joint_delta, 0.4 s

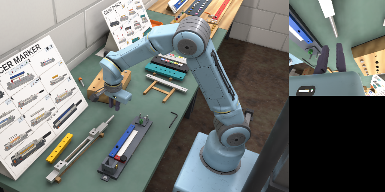R joints -27 27 -24 109 -1 55 79, 521 73 947, 0 0 -100, 99 -13 0, 19. Torso joints 474. Base. Camera 85 862 1717, 28 -73 -62, -90 -42 9

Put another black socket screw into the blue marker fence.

R680535610386416572039500 B500500500
